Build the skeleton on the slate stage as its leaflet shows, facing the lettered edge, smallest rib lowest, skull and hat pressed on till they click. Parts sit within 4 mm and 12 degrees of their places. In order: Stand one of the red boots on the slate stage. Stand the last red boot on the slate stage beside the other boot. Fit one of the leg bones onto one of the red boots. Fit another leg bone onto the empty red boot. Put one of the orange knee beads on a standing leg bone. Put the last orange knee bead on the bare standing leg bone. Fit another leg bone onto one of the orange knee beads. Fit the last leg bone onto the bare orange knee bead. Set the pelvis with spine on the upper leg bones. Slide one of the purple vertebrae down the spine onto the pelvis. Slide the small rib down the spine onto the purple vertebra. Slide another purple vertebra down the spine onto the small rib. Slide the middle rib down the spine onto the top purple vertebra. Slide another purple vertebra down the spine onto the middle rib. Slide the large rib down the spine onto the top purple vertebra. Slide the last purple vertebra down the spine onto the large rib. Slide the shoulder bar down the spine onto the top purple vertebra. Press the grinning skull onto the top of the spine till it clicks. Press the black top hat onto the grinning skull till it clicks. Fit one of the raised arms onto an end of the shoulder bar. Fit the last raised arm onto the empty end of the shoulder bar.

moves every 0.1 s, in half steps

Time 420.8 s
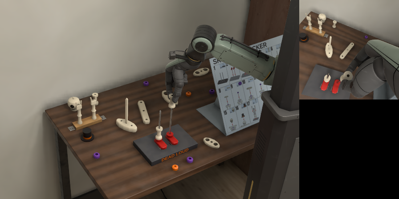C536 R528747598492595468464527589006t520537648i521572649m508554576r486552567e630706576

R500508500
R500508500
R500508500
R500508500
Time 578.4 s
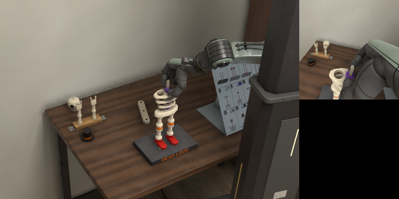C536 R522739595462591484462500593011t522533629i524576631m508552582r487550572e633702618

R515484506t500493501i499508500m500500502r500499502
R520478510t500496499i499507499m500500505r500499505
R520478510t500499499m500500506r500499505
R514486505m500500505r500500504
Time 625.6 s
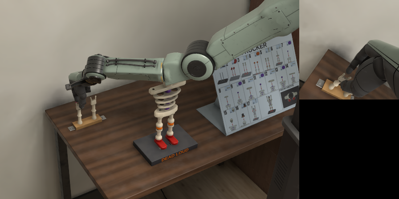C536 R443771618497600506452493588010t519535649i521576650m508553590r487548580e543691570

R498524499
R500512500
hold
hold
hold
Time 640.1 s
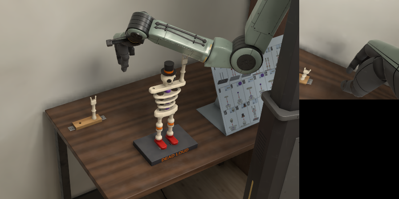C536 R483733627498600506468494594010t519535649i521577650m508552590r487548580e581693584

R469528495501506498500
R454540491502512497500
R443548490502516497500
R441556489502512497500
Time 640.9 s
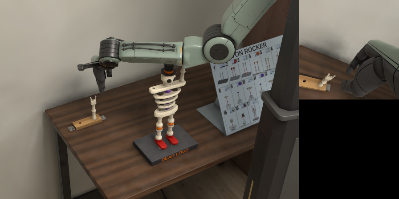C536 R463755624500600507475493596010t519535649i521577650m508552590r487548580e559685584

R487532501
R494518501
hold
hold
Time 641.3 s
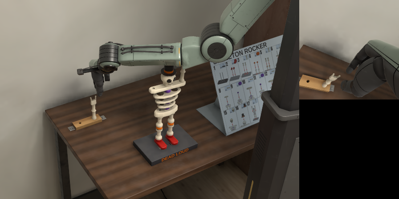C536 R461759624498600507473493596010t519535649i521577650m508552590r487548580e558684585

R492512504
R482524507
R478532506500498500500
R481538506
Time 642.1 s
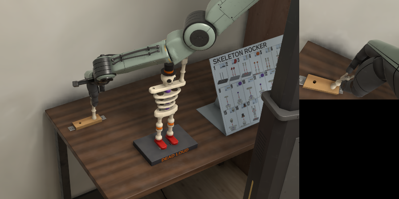C536 R456773626498600507472493596010t519535649i521577650m508552590r487548580e544675586

R500512500
hold
hold
hold
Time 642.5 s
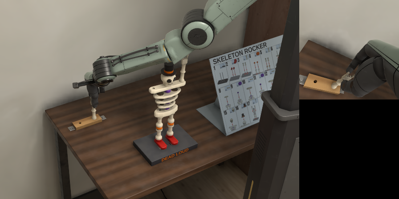C536 R456774626498600507472493596010t519535649i521577650m508552590r487548580e542674587

R502502501t500502500i500499500
R502506501t500506500i500496500
hold
Rt500505500i500495500
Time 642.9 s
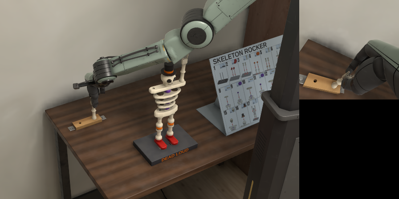C536 R456775626498600507472493596003t519541649i521574650m508552590r487548580e542674587

Rt500505500i500495500
Rt500505500i500495500
Rt500505500i501495500
Rt500501500i500498500
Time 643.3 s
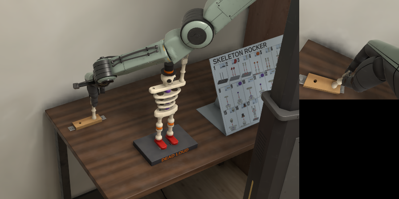C536 R456775626498600507472493596000t519544649i521569651m507552590r487548580e542674587

Rt501506498i501494498m500500499r500501499
Rt501512496i502489496m501500496r500500497
Rt502516494i503485494r500500496
R500500500m500500496
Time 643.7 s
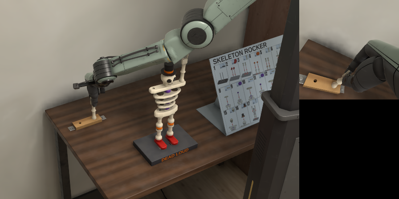C536 R456775626498600507472493596000t520546649i522568650m508552586r487548576e542674587

R500496500t501515495m500500496r500500497
R500480500m500500496r500500497
R500464500m500500496r500500497
R500456500m500500496r500501497
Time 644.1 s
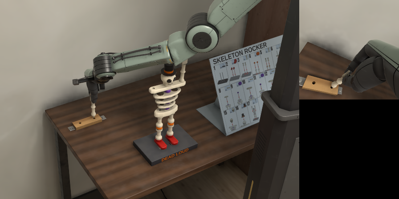C536 R456770626498600507472493596000t520546649i522568650m508552581r487548573e546677586

R500452500m500500496r500501497
R502438497
R505424494500502497500t502515495m500501497r500501497
R513418489501502496500
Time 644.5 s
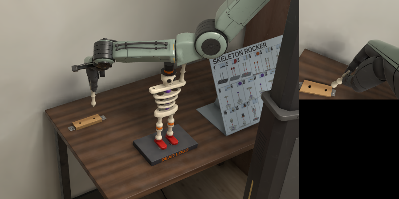C536 R456755625499600507473493596000t520546649i522568650m508553577r487550569e553682585

R522420484
R534424478500498497500m500501499r500502499
R543424472
R552426466500498497500
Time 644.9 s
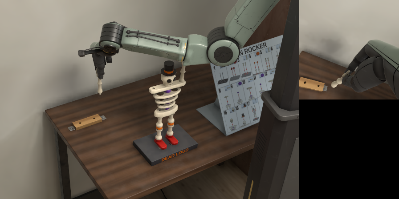C536 R465737620499600507471493596000t520546649i523568650m508554576r487552567e562687583

R558428461500496497500
R563432457501494498500
R567438455501492498500
R570444452500492497500
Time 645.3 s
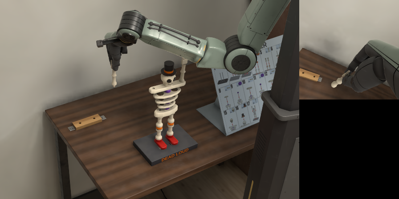C536 R479723610499600507466493594000t520546649i523568650m508554576r487552567e575692580

R574448450498492499500
R575450448500490500500
R573452447500490500500
R573454447498490499500
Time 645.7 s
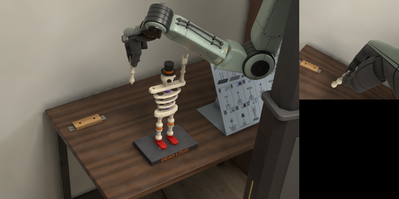C536 R495711598497600507460492591000t520546649i523568650m508554576r487552567e588695578

R573460447498490499500
R568466448498492499500
R556474457500494497500
R541484468500494497500
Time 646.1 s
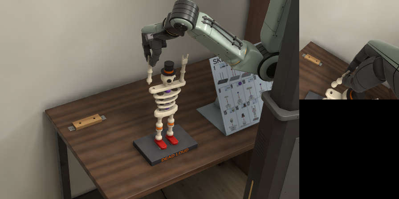C536 R509704588496600507454492589000t520546649i523568650m508554576r487552567e598696578

R523500482
R509512491
hold
R500504500
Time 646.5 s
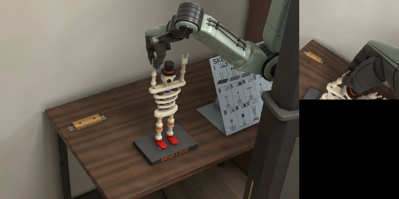C536 R511705586497600507453493588000t520546649i523568650m508554576r487552567e601696579

hold
R500500500
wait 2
R498500499
hold
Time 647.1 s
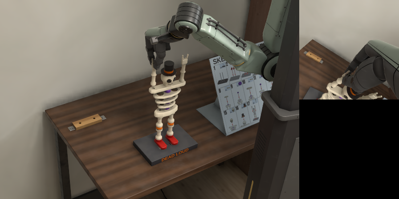C536 R511706586497600507453493588000t520546649i523568650m508554576r487552567e601696579

R498498499
hold
hold
hold
R502500501500502500500
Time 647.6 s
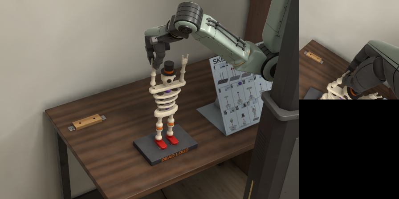C536 R511705586497600507453493588000t520546649i523568650m508554576r487552567e600696579

R502502501500508500500
R502502501500514500500
R500502503501514498500
R498502503500510500500
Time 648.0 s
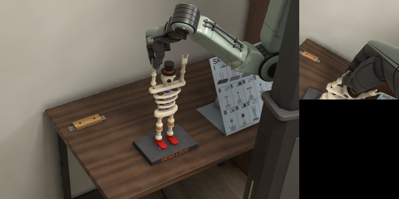C536 R511706587498600507462492592000t520546649i523568650m508554576r487552567e598696578

R499502502
R502506501
R502508501
R500510500t503515495
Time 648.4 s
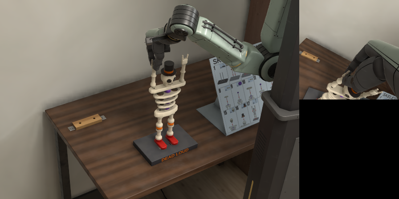C536 R511707587497600507463493592000t520546649i523568650m508554576r487552567e599696578

R500510500
R500508500
R500508500
R500508500
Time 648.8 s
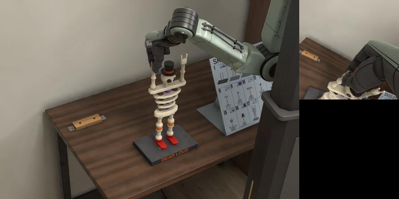C536 R511709587497600507463493592000t521546649i523568650m508554576r487552567e600696578

R500506500
R500506500
R501508498
R501506498
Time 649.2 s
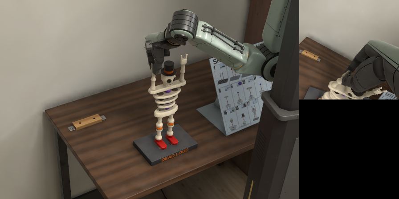C536 R511711587497600507463493592000t521546649i523568650m508554576r487552567e600696579

R500502500
hold
hold
R501500498500504500500
R504500495500508500500
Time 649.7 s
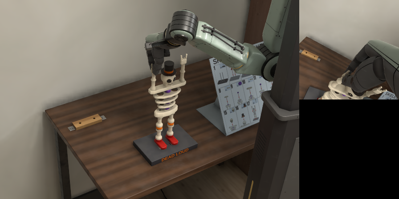C536 R511711587497600507463493593000t521546649i523568650m508554576r487552567e600696579

hold
hold
hold
Rt501508498i501493498
R500502500t499500500i500499500
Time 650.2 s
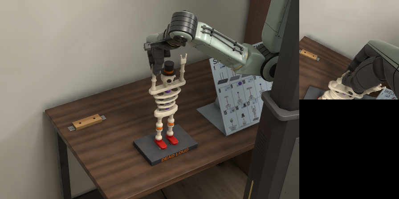C536 R511711586498600507466493594000t521546649i523568650m508554576r487552567e600696578

Rt500499500i500501500
hold
Rt501500500i500501500
Rt500499500
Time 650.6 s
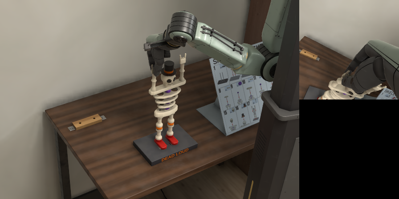C536 R511711586498600507466493594000t520544649i522570650m508554576r487552567e600696578

Rt500495500i499505500m500500501r500500501
R498498499t499489499i498510499m500501504r500498505
R490486497t499487500i498512500m500500506r500497508
R479472495500498500500t499488500i498512500m500498509r500497508
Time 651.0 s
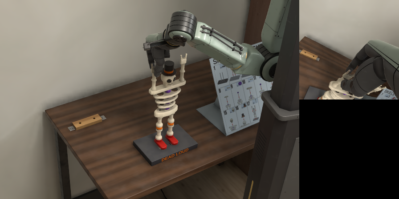C536 R511710586497600507466493594013t520535649i521579650m508555579r487550572e598696578

R474464491499492502500t500489500i499511500m500499505r500499506
R476460492499484502500t500491500i499509500m500500503r500500504
R484458498499474502500m500500503
R494462508498468503500i500502500m500499505
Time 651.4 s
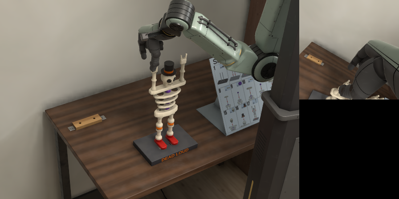C536 R505701585496600506455493589030t519523649i520591650m508553586r487549579e593696576

R505472521496466502500r500500501
R513482529496464502500t500499500
R517488535495464504500
R519490539495466504500
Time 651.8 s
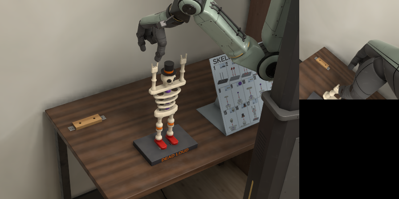C536 R507697589494600502435495576031t519522649i520591650m508552590r487549580e600696580

R522494541498466503500
R524496542498466503500
R525498540496470502500
R525502540497472500500
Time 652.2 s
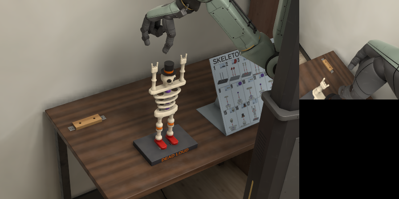C536 R512696599492600496416496554031t519522649i520591650m508552590r487549580e609696580

R525506540497474500500
R528508540497474500500
R532510538497474500500
R535514538496474499500
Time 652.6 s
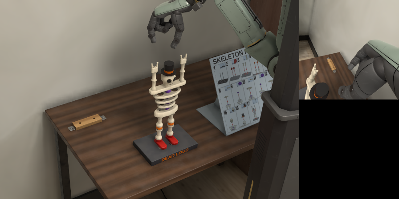C536 R518697607493599493407496537031t519522649i520591650m508552590r487549580e612696577

R537518537496472499500
R537522534497472498500
R535522530497474498500
R530520524497476498500
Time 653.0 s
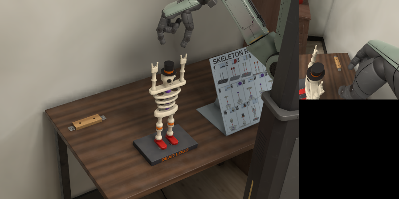C536 R527702615496599488401498514031t519522649i520591650m508552590r487549580e611696575

R523514516498482499500
R515510511498488499500
hold
hold
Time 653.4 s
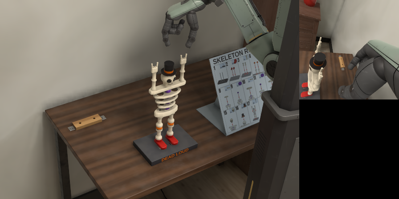C536 R530704618497599486400498504031t519522649i520591650m508552590r487549580e610696576

hold
hold
hold
hold
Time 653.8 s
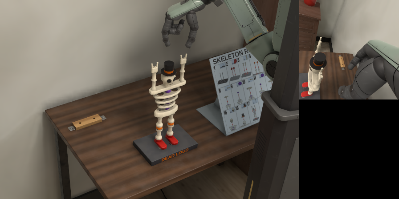C536 R530704617498599486400498505031t519522649i520591650m508552590r487549580e610696576

hold
hold
hold
hold
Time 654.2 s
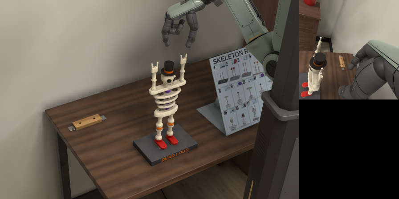C536 R530704617498599486400498505031t519522649i520591650m508552590r487549580e610696576

done
